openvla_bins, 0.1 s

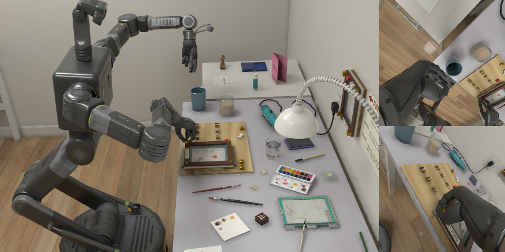R -14 59 1925, 5 85 53, 86 -31 40, 2, tips 18 39 122, 23 50 123, 7 63 126, -10 43 57, -22 42 51. L 11 -283 2191, -9 86 -49, -11 -50 -86, 23, tips 15 -27 124, 24 -66 125, 6 -66 125, -10 -40 66, -21 -39 59. Base. Camera 1117, -5 -85 -53

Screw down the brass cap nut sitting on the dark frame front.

128 128 128 128 131 130 0 127 128 128 128 128 128 128 127 127 128 128 127 128 128 128 128 128 128 128 128 128 62 128 128 128 128 128 128 128 128 128 128 128 128 128 128 128 128 128 128
